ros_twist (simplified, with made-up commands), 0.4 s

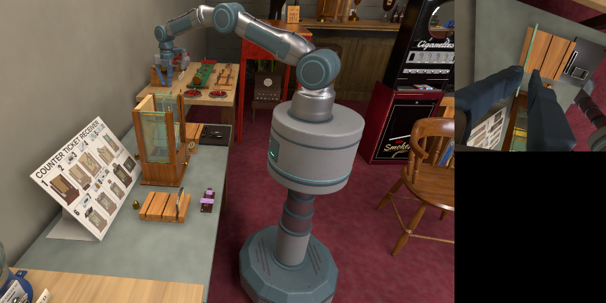R 635 -462 295, 3 0 -100, -99 13 -3, 13. Base. Camera 414 949 743, -6 -85 -52, -100 5 2

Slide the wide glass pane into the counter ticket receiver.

twist: {linear: {x: 0.001, y: -0.001, z: -0.047}, angular: {x: 0.00, y: 0.00, z: 0.00}}
gripper: {position: 0.013}
cmd_vel: {linear: {x: 0.000, y: 0.000}, angular: {z: 0.000}}
